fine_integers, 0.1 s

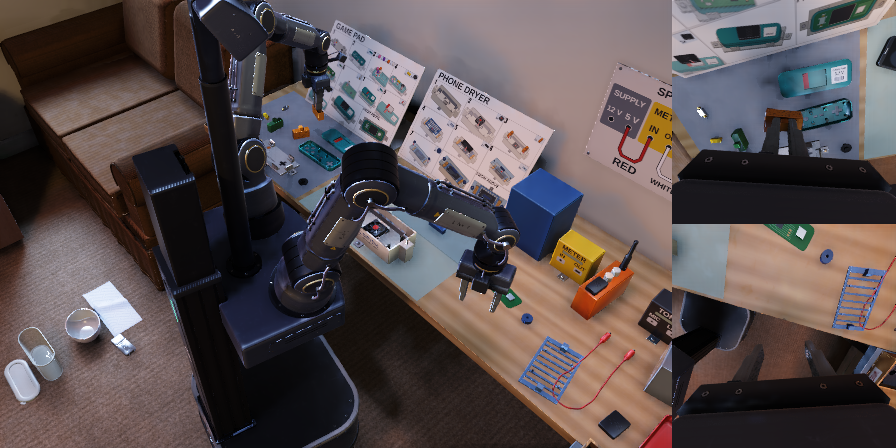R 363 -410 961, 0 0 -100, 55 -84 0, 59. L 434 487 919, 1 0 -100, -12 -99 0, 11. Base. Camera -296 -962 2010, 34 62 -71, 88 -48 0
36333,-41012,96144,30088,9001,1,5878,43386,48655,91930,-31314,1877,-89,1077,0,0,0

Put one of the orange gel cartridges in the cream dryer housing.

36330,-41020,96140,30089,9002,9,5878,42239,43527,91962,-31059,4465,-80,0,-2,3,0
